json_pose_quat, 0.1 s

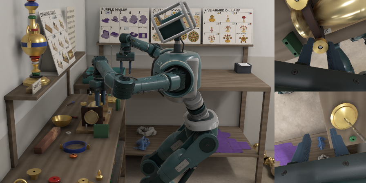R 320 -321 955, -1 -1 -100, 100 0 -1, 40. L 418 169 894, 0 0 -100, -58 -82 0, 28. Base. Camera 180 1933 1420, 3 -97 -25, -100 -3 1
{"right": {"position": [0.320, -0.321, 0.955], "rotation": [0.000, 0.707, 0.707, -0.004], "gripper": 0.040}, "left": {"position": [0.418, 0.169, 0.894], "rotation": [0.001, 0.953, -0.303, 0.000], "gripper": 0.028}, "base": [0.000, 0.000, 0.000]}

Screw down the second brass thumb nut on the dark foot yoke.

{"right": {"position": [0.320, -0.320, 0.955]}, "left": {"position": [0.419, 0.170, 0.895], "rotation": [0.001, 0.954, -0.299, 0.000], "gripper": 0.042}}
